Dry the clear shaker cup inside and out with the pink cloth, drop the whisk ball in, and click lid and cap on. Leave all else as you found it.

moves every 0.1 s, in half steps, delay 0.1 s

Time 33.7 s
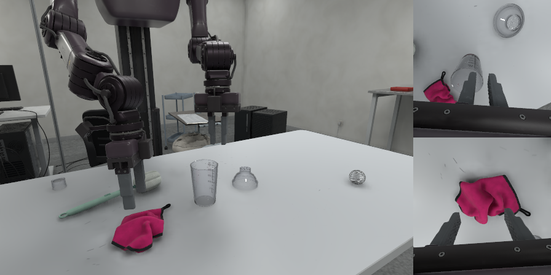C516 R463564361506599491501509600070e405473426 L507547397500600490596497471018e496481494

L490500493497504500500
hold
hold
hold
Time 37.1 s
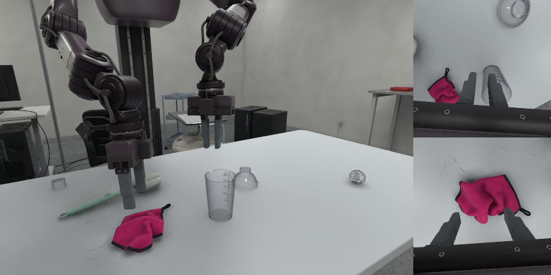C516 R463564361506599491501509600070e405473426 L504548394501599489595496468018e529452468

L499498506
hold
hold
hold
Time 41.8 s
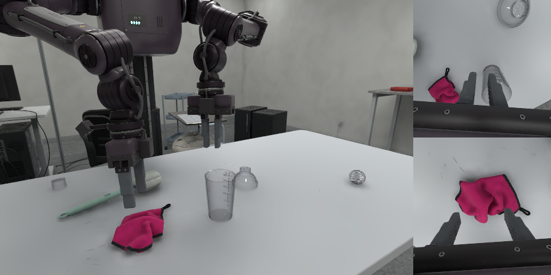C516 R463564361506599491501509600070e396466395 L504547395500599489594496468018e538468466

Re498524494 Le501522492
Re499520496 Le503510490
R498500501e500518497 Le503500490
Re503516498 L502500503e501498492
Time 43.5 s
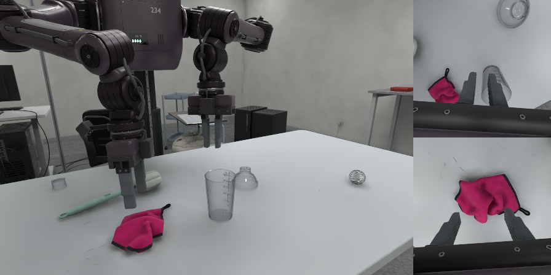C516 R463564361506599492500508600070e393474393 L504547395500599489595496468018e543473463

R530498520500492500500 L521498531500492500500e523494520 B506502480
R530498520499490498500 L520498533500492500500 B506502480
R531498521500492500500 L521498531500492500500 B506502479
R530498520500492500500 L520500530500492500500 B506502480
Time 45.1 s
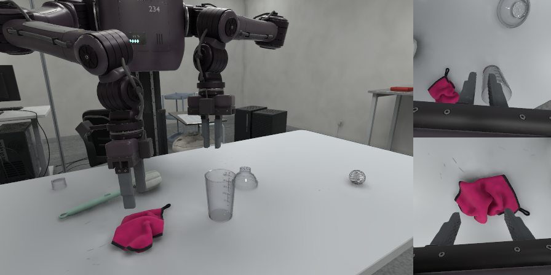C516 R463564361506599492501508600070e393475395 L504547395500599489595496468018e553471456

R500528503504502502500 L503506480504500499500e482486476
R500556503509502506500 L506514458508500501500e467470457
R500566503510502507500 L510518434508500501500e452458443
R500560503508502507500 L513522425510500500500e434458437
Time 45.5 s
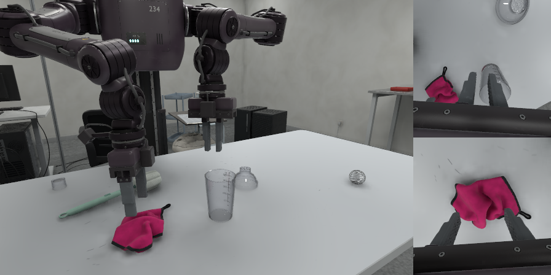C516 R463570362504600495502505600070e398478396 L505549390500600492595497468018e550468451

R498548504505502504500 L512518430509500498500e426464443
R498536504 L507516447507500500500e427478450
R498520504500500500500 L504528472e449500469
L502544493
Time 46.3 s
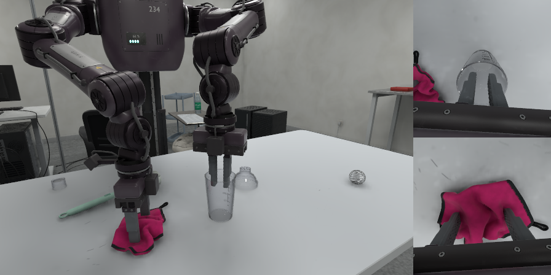C516 R463583362500600500503500600070e407483399 L508565374500600500595500467018e531466438

R497498502500500500490 L500518503500504500500
R498498504500500500490 L500506503500506500500
hold
L499498506499502498500
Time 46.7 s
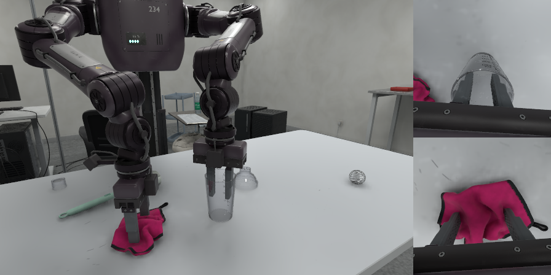C516 R463583362500600500503500600069e407483399 L508570373500600500594500465030e529469437

R500498503500500500490
R500498503500500500490 L500498503
R497498502500500500490
R497498502500500500490
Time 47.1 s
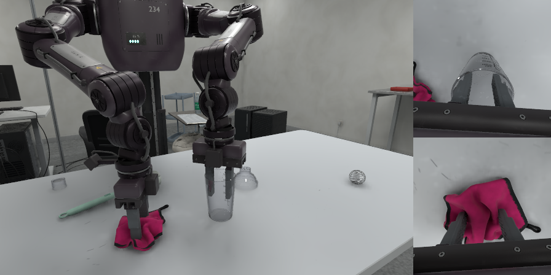C516 R463583362500600500503500600050e407483399 L508570374501600500593500464031e529468437

R497498502500500500490
R500498503498500501490
R500498503498500501490
R500498503500500500500
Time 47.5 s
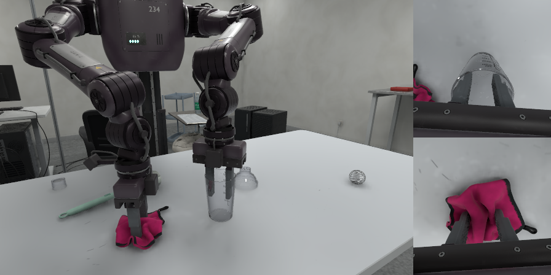C516 R463583362500600500503500600040e407483399 L508570374501600500593500464031e529468437

R497498502500500500490
R498498504500500500490
R498498504500500500490
R498498504500500500490
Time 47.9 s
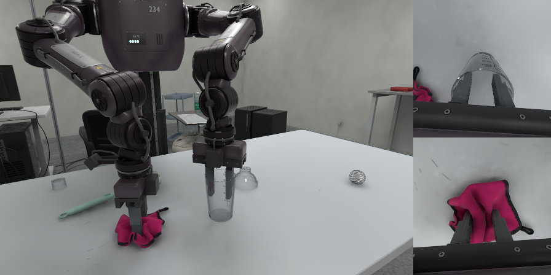C516 R463583362500600500503500600030e407483399 L508570374501600500593500464031e529468437

R496498505500500500490 L498498504
R496498505500500500490
R498500504500500500494
R500500503500500500494
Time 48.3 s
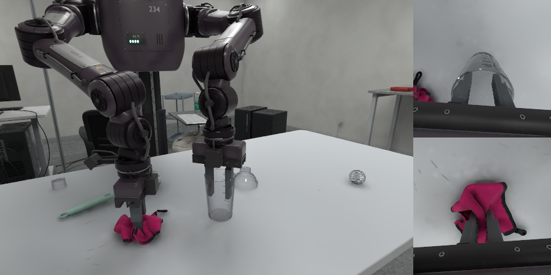C516 R463583362500600500503500600012e406483399 L508570374501600500593499464032e529468437

R500498503500500500494
hold
hold
R498498504500500500495
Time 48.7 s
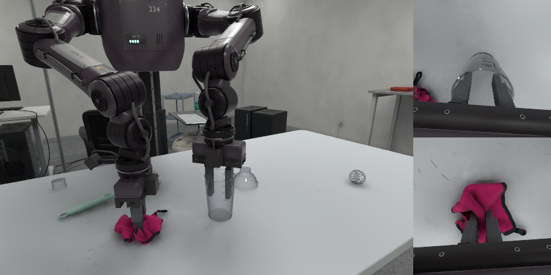C516 R463583362500600500503500600009e407483399 L508570374501600500593499464032e529468437

R498498504500500500495
R497498502500500500495
hold
hold
R500498503
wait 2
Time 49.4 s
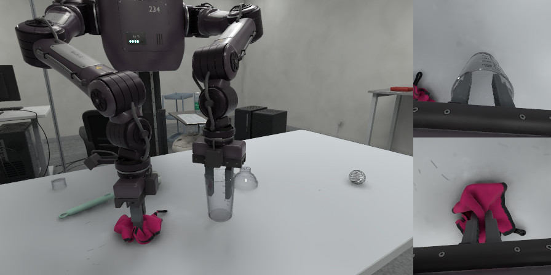C516 R463583362500600500503500600008e407483399 L508570374501600500593500464032e529468437

hold
R501472504506492491500 L498466504495514506500
R503442508513482480500 L495432504488532514500
R502416516519472468500 L483410511476554521500
R501406527524464459500 L467404525467574525500
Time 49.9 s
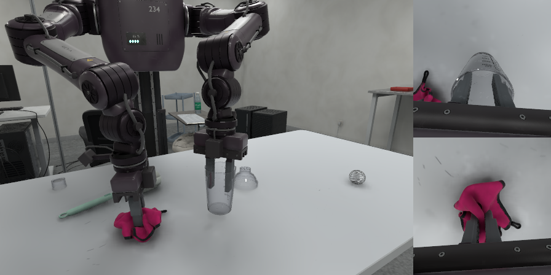C516 R464577362506600505496496600008e401481397 L507563374495600496589502454032e536464440

R491408547525462453500 L451412545458582524500
R482422569522462450500 L435428560451582522500
R473444586518462448500 L426440568445578517500
R469460594516464445500e399514532 L426446571440574513500
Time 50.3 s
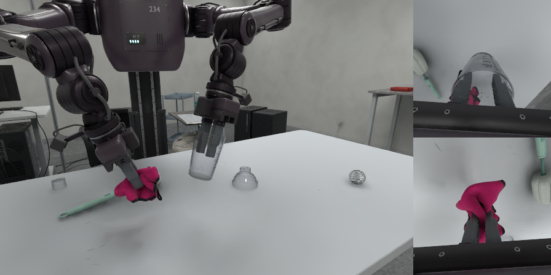C516 R462558371534590525467486593008e380478396 L497545382470592476548493413032e557457458

R473472586514466442500 L426448574436572508500
R479478569510470444500 L426446571431568505500
R487488540506482465500 L434450562427562503500
L450460550428552502500
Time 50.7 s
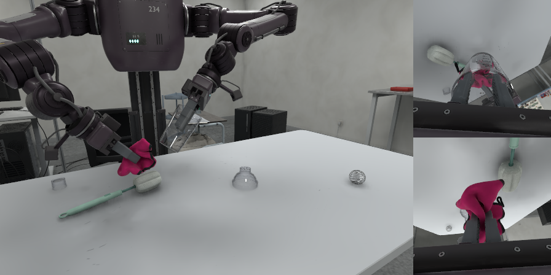C516 R456551389558568544441498581008e360481404 L481533398447574458500450413032e568459478

R501498504 L473476528453532501500
L493492510
R498500501499498498500 L497498502
R498500501
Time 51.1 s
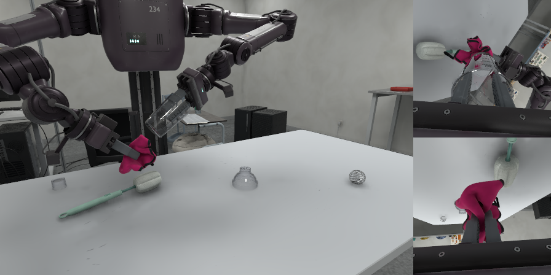C516 R456551391561565546439500580008e359482405 L475528404435557450481424438032e571462488

hold
hold
hold
hold
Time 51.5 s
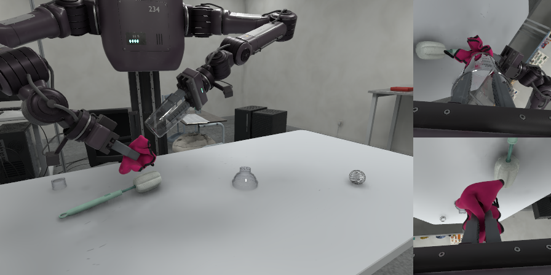C516 R456551391561564547439500579008e359482405 L474528404435557450481424438032e571462488

R501500502
hold
hold
hold
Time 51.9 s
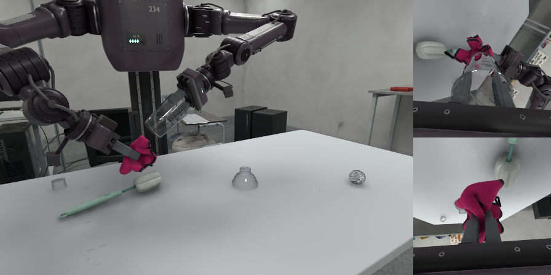C516 R456551390561564547439500579008e359482405 L474528404435557450481424437032e571462488

hold
hold
hold
hold
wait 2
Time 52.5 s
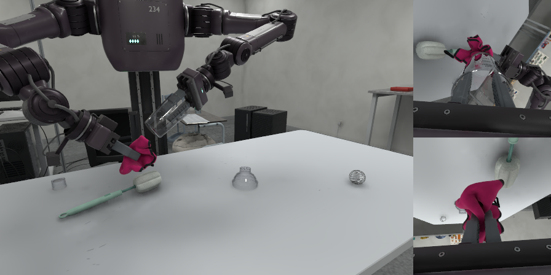C516 R456551390561564546439500579008e359482405 L474528404435557450481424437032e571462488

hold
hold
hold
hold
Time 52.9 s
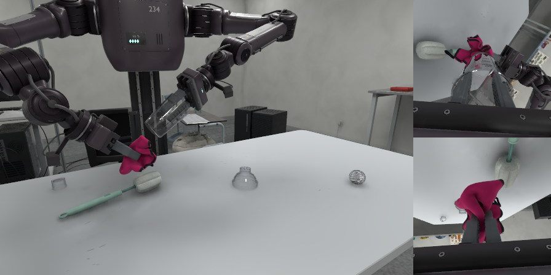C516 R456551390561564546439500579008e359482405 L474528404435557450481424437032e571462488

hold
hold
hold
hold
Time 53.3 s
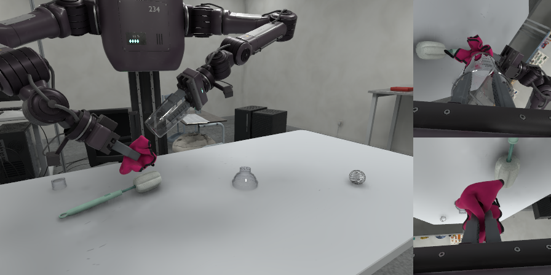C516 R456551390561564546439500579008e359482405 L474528404435557450481424437032e571462488

hold
hold
hold
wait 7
R525476519 L500500503469526476500
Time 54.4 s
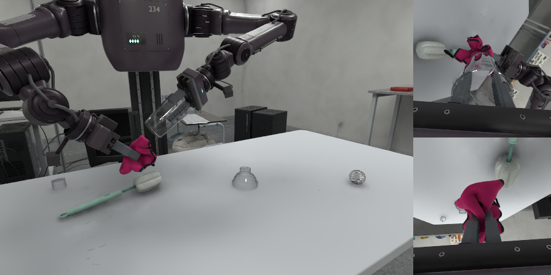C516 R456551390561564546439500579008e359482405 L474528404435557450481424437032e571462488

R547456535 L500500503439552453500
R547458535 L501500504430562448500
R532468526 L502500503429564446500e498488491
R510468510 L501500502428564444500
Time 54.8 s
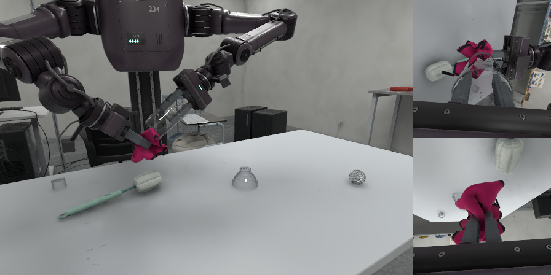C516 R464545395561565546439500579008e361482404 L474528405435557450446419478032e571461488

R492464496 L498502501429562446500e499486488
R484460492 L497504500429562446500
R483460491 L497504500429564443500
R480460487 L497504500429564443500
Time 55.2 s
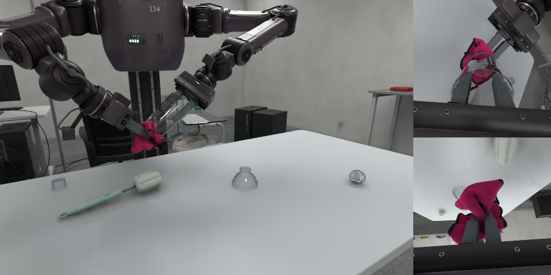C516 R463538395560565546440500580008e359480404 L475528404435557450424455547032e571458487

R484460489501496502500 L497504500430562445500e495486481
R511458502501486522500e559456458 L497502500430562445500
R538460517503474543500e624420431 L500498500429564446500
R545474523512466546500e662414439 L503498500429564446500
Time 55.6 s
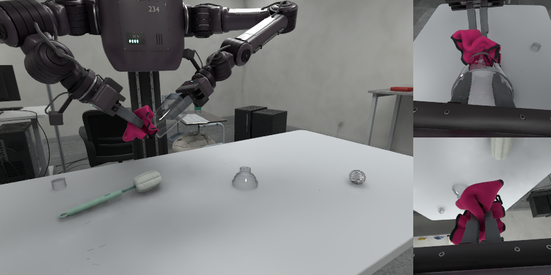C516 R461530393555568549437496577008e362474401 L475529404435557450452521585032e571455485

R539488521524468535500e671422461 L506498501434558450500
R522494513519480518500e618448486 L500496500459536469500
hold
R492500506501498502500
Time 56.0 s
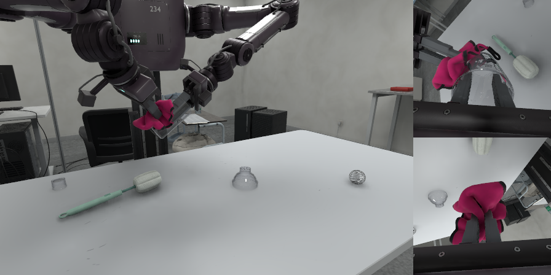C516 R470526396525571565426470561008e391458392 L476529404435558451501565576032e570452483

L492494499498500501500
hold
R501504504 L502496499
hold
